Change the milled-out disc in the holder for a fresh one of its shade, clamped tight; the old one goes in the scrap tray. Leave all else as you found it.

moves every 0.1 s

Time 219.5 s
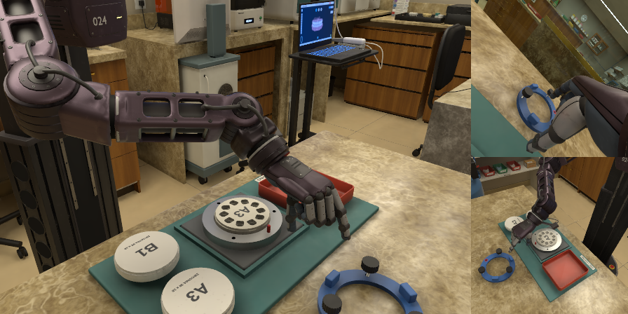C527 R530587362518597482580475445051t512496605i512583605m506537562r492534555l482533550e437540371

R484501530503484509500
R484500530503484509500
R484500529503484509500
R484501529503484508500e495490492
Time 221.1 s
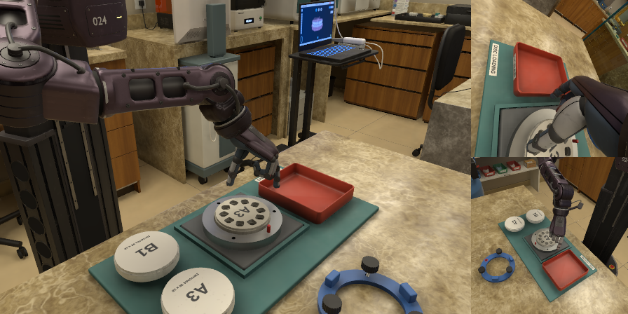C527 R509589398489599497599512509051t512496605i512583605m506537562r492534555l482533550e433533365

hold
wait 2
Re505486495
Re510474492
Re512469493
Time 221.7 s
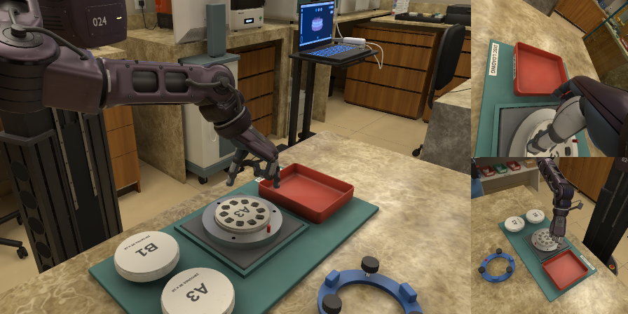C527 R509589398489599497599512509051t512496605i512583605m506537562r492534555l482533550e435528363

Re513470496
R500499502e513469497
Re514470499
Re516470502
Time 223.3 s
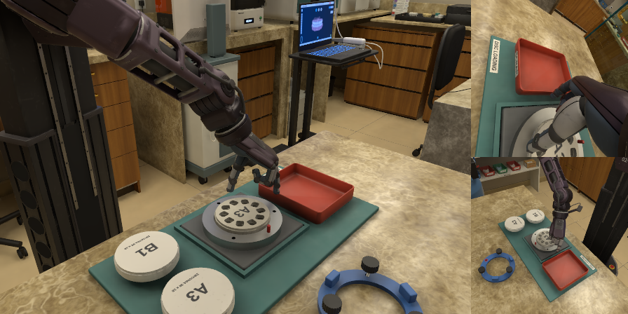C527 R509593398488599497599512509051t512496605i512583605m506537562r492534555l482533550e448505365

R499514501
R499510501
R499505501
hold
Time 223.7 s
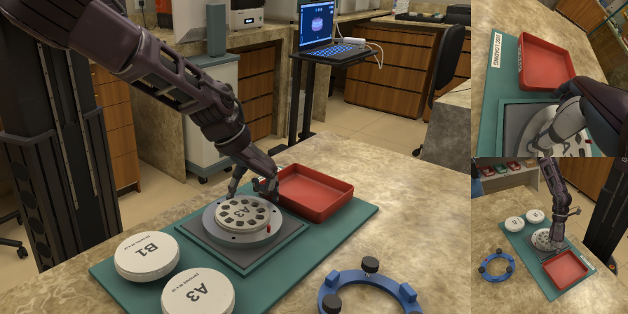C527 R509597398488599497599512509051t512496605i512583605m506537562r492534555l482533550e448509365

R500500501
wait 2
R500501501
R500503500
R500504499
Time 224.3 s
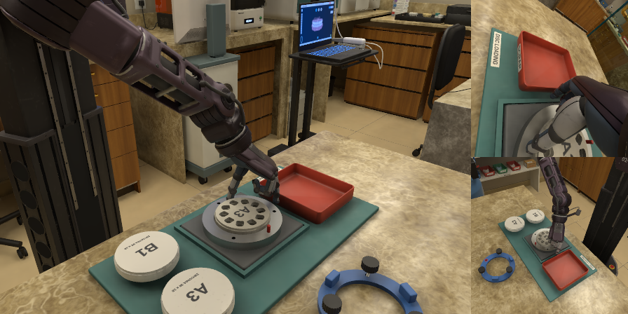C527 R509598398488599497599512509053t513495604i512583605m506537562r492534555l482533550e449510366

R500504498
R501504497t500502500
R501503496t499503500e497506499
R501503495t498505500e494506497
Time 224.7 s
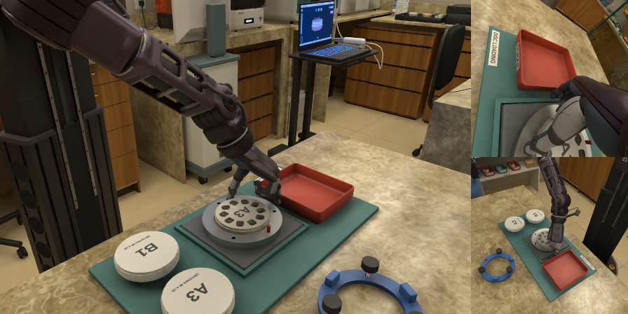C527 R510598397488599497599512509055t515493604i512583605m506537562r492534555l482533550e449510366

R501503495e494506497
Rt495507501e496504498
R500503498
Rt493507501
Rt492508501
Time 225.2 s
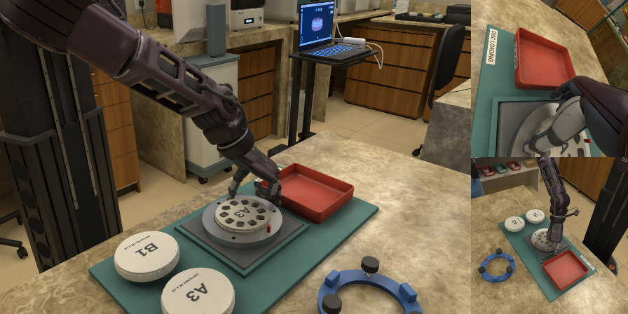C527 R510598396488599497599513508054t517493604i512583605m506537562r492534555l482533550e448511365

R500503499497499499500
R500503499494499499500t491509501
R500503500490498498500t490509501
R500503501487498498500t490510501
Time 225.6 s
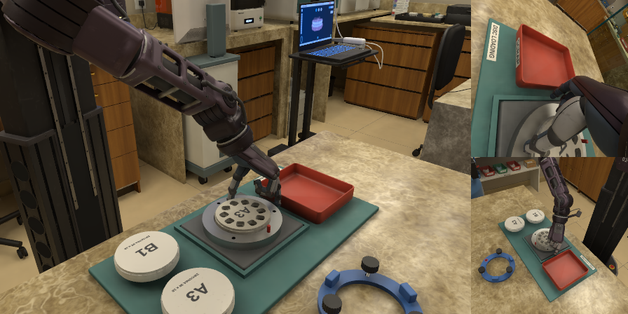C527 R510598396488599487599513508054t516494604i512583605m506537562r492534555l482533550e449511366

R500503500485498498500t489510501
R501503500485498498500t490510501
R501503500485497497500t490511501
R501502499486497497500t490511501
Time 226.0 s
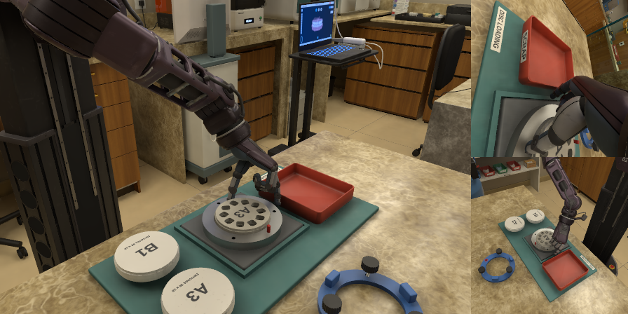C527 R510598397491594467599513508053t513494604i512583605m506537562r492534555l482533550e452513369

R501501498488498498500t490512501
R501501498491499498500t490512501
R502500497494499499500t490512501
R502499497497499501500
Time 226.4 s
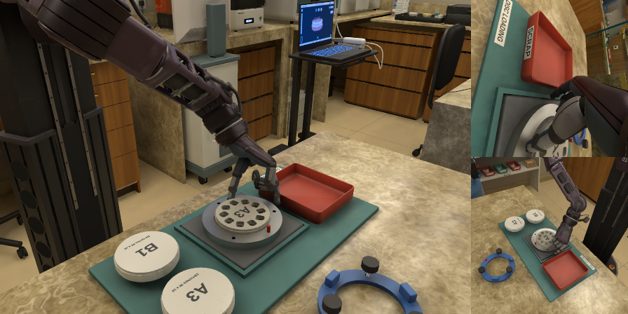C527 R510597397491590458599513507052t514496605i512583605m506537562r492534555l482533550e455514371

R502497497499499502500
R503496496499499502500t489511500
R503494496499498503500
R503493496499498504500
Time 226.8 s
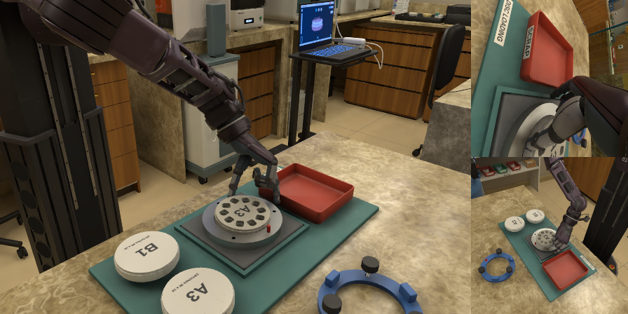C527 R510596397488589457598517507050t515497605i512583605m506537562r492534555l482533550e456513372

R504492496499499504500t487510499
R504492495499499505500
R504493494499499505500t486509499
R503494494499499505500
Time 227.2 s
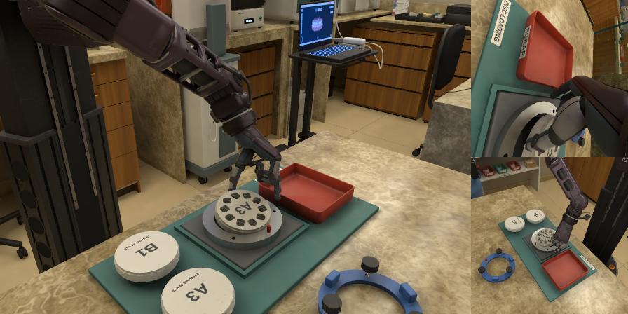C527 R510593396481588457597524507051t515496604i512583605m506537562r492534555l482533550e457509372

R503497494499502504500
R503500493499506503500t485510500e506496505
R503501492500509501500t486510500
R503500491500511500500
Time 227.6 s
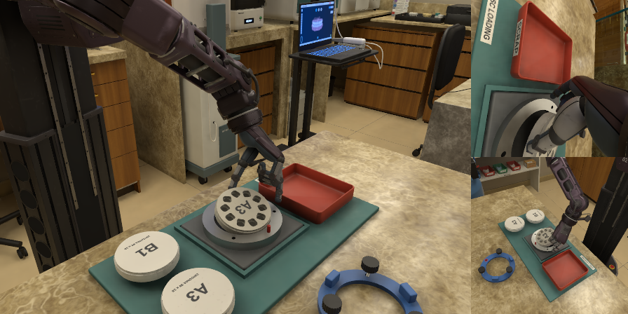C527 R510592395474587459596527496052t512495604i512583605m506537562r492534555l482533550e460508374

R503501491500513500500
R503501490500514500500
R502501490500515501500t489511500
R501501489499516501500
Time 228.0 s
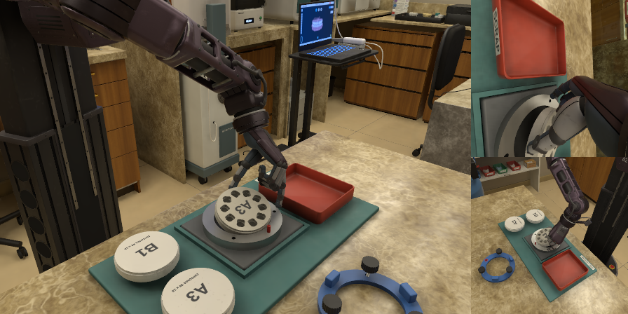C527 R510592392464587466593528476053t511495604i512583605m506537562r492534555l482533550e461509376

R501501489499517500500t490512500e506498506
R500501489500517500500e504497504
R500500489500517500500t491513501e504500504
R499501490500515500500t492514501
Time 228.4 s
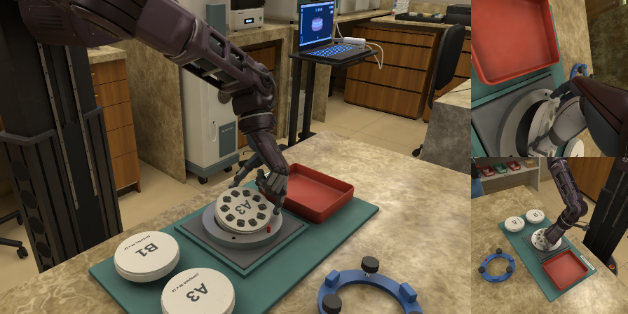C527 R510592390457587476583529453054t511494604i512583605m506537562r492534555l482533550e463509378

R499500491500513500500t493514501
R499500492500511500500t493515501
R499500494500508500500t494515501
R499501495500505500500t494516501e501496501
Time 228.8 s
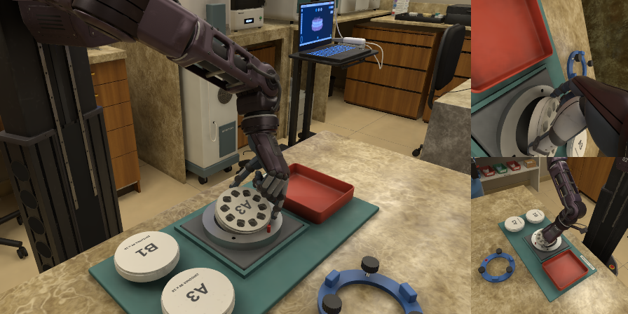C527 R509592388453587483576529441054t510494604i513584605m506537562r492534555l482533550e463510378

R497501495
R496501496500501501500t495516502
R494501496i499497501
R493501496t496516501
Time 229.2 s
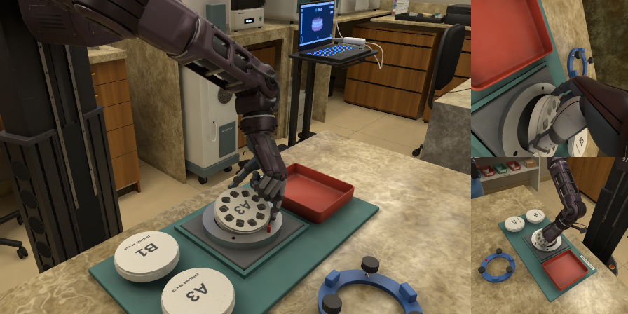C527 R508592389453587484574530440053t511496605i513587604m506537562r492534555l482533550e463509378

R492501495t496515501i499494502
R492501496t497509501i499492502
R493501497499500499500t498508501i499484503m500500499r500500499
R494502499498500499500t498522501i500467504m500500497r500500498l500500498
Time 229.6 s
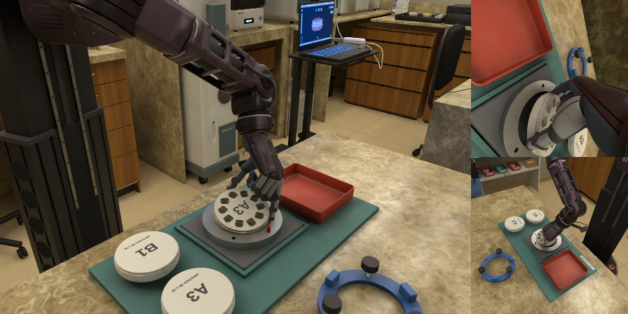C527 R507593389454587483575528440053t514498605i515589604m506537562r492534555l482533550e462509377

R493503501496500497500t499542496i501449498r500500497e500499500
R492504503495501495500i501452498m500500497l501500498e502497502
R492504502495501494500t497535498i500459500m500500497r500500498l501501498e503497503
R493504501495501494500t497531498i500461500r500500498e504497504
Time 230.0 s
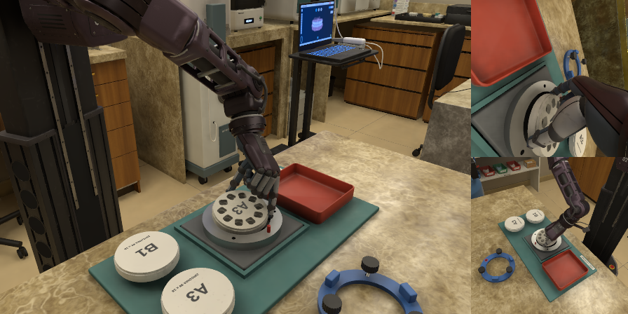C527 R506594390462590477577518439050t514500606i516587605m506537558r492534552l483533547e463508378

R494503500496501497500t498529499i499463501m500500497r500500498l500500498
Rr500500498l500500498
Rt498527499i498465501m500500497r500500498
Rt498526499i498466501r500500498l500500498
Ri498467501m500500498r500501498l500501498
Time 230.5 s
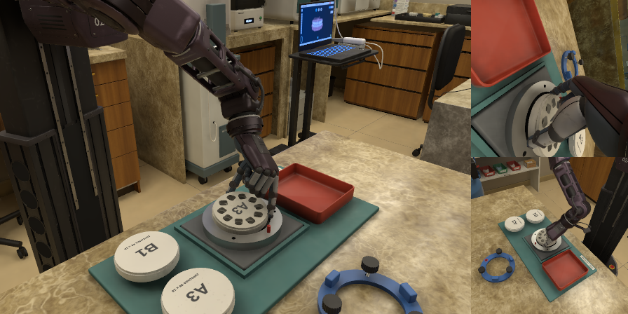C527 R506594390463590475578515439050t514500606i516587605m506537554r492533549l482534544e464507379

R496501499t498513501i498483503m500500499r500500499l500500499
R498501499t500500501i500499500m500500501r500500501l500500501
R500499499t500498500i500502500
R502496499t500497499i501503499
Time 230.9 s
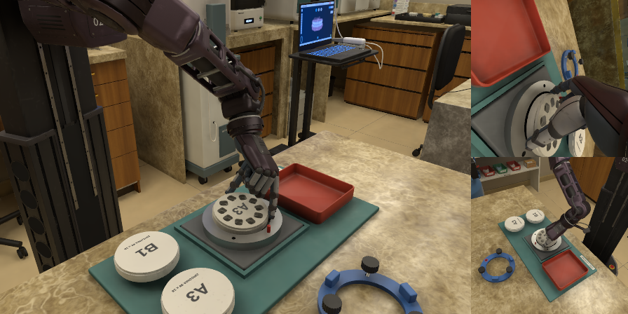C527 R506594390463589475577515438053t515497606i517590604m506537555r492534549l482534544e465507380

R503489499500500500500t499497499i500502499
R502482501
R500483502t499496499i498500500m500500503r500500502l500499502
Rt499496499i497499501m500500505r500500503l501498502
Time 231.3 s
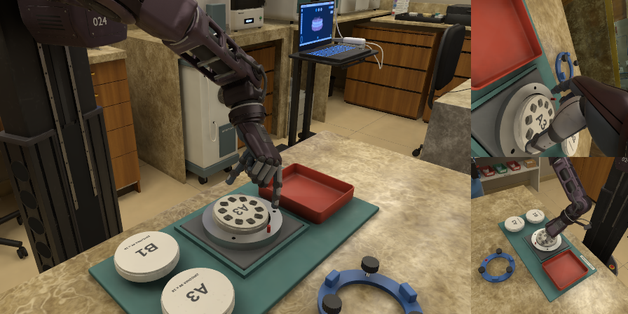C527 R507588389463590475577515438058t514494604i516591603m506537556r492534551l482533546e464504378

R499497501t499496499m500500505l501498502
R500499501t499497499m500500504l500500501
Ri499500500m500500503r500500502l500500501
Rl500500501
Rt500499500l500500501
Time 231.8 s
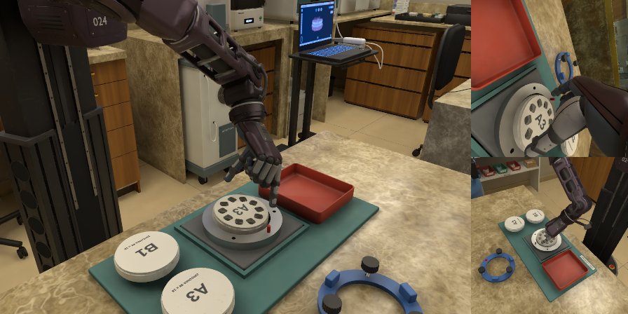C527 R507588389463590475577515438060t512490603i513589604m506537562r492533554l482532548e464504378

Rr499500502l500500501
Rl500500501
Rt500496499i500505498m499502507r500500503l500500502
Rt500489495i502512494m498515525r499502515l501499507
Rt500484490i504517489m498546534r498527538l498511530
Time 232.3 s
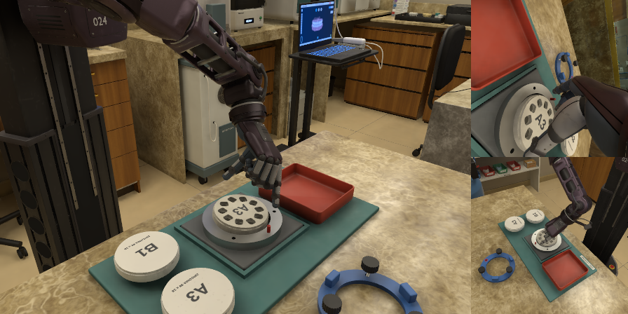C527 R507588389463590475577515438074t512483600i514596601m504543579r491533564l483531554e464504378

Rt500484487m499565522r495562536l494543537
Rt500489490i503511490m500560503r499569518l489570515
Rl494560495
Rl498535482
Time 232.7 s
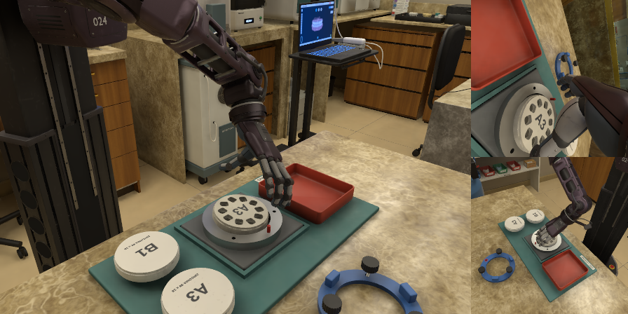C527 R507588389463590475577515438081t513469589i518610590m504609592r489602593l473598578e464504378

Ri500501499r501511494
Rt500504504i500492507m500492507r500499503l503497503
R499499500502498499500t500510509m500492507r500499502l502497503
R498500499504495497500t500513509i500494504m500497501r500496503l501498502
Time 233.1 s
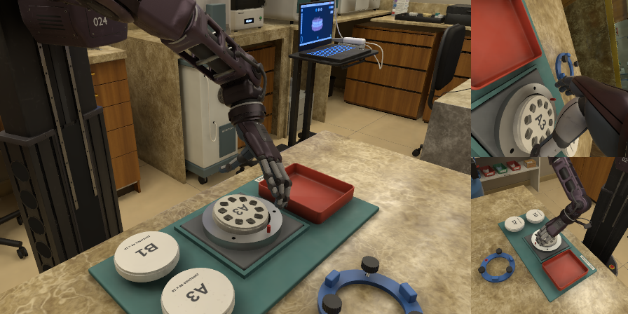C527 R507588389464590476579515440081t513475595i518603596m504604597r490605593l476599577e463503378

R497500498506492496500t500501501i500495503m500495503r500495503l500498502
R496500498507489495500t500498499
R495500498508487494500t500498498
R494501498510486494500t500502501
